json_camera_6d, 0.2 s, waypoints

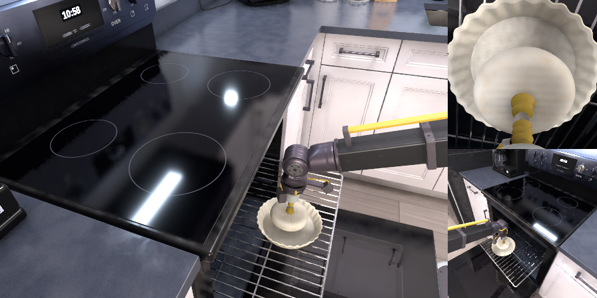R 193 181 924, 4 78 62, 11 62 -78, 0. Camera 1360, -4 -78 -62
{"arm": {"position": [0.193, 0.181, 0.924], "rotation": [0.994, -0.097, 0.059, 0.106, 0.616, -0.780], "gripper": 0.000}}

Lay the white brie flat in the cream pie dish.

{"arm": {"position": [0.194, 0.188, 0.931], "rotation": [0.994, -0.097, 0.059, 0.106, 0.616, -0.780], "gripper": 0.000}}
